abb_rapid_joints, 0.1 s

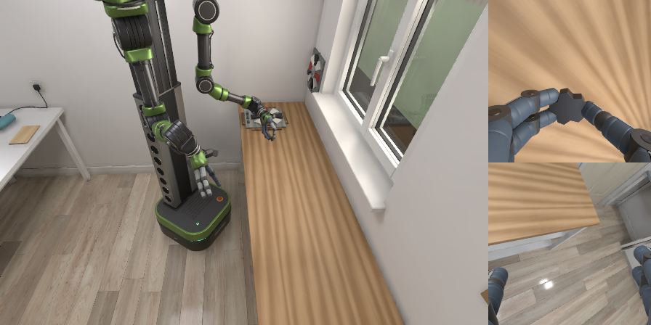R joints 28 5 116 28 -109 36, 548 -397 355, 66 -25 -71, 26 -81 53, 126, tips 0 -75 146, 12 74 147, -12 74 147. L joints 44 -12 77 87 -60 75, 441 332 88, 53 -25 -81, 79 -19 58, 22, tips 0 19 145, 12 -19 146, -12 -19 146. Torso joints 796. Base. Camera 988 -907 1092, -38 63 -67, 85 53 1
T_ROB_R: MoveAbsJ [27.7,4.6,116.4,28.3,-109.1,36.2], vmax, fine, tool0;
T_ROB_R: g_MoveTo 126.1;
T_ROB_R: Set_thumb [0.0,-74.9,145.6];
T_ROB_R: Set_index [11.5,73.7,146.7];
T_ROB_R: Set_middle [-11.5,73.7,146.7];
T_ROB_L: MoveAbsJ [44.3,-11.6,77.3,87.2,-60.0,75.4], vmax, fine, tool0;
T_ROB_L: g_MoveTo 21.5;
T_ROB_L: Set_thumb [0.0,19.5,144.7];
T_ROB_L: Set_index [11.5,-19.2,146.3];
T_ROB_L: Set_middle [-11.5,-19.1,146.4];
Set_torso [795.9];
Set_base [0.0,0.0,0.0];

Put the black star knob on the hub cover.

T_ROB_R: MoveAbsJ [27.7,4.5,116.5,28.3,-109.1,36.2], vmax, fine, tool0;
T_ROB_R: Set_thumb [0.0,-74.8,145.6];
T_ROB_R: Set_index [11.5,73.6,146.8];
T_ROB_R: Set_middle [-11.5,73.6,146.8];
T_ROB_L: MoveAbsJ [60.1,-8.2,73.3,86.7,-62.9,85.7], vmax, fine, tool0;
T_ROB_L: g_MoveTo 6.6;
T_ROB_L: Set_thumb [0.0,12.1,142.1];
T_ROB_L: Set_index [11.5,-12.6,144.4];
T_ROB_L: Set_middle [-11.5,-12.2,144.5];
Set_base [0.0,-0.1,0.0];
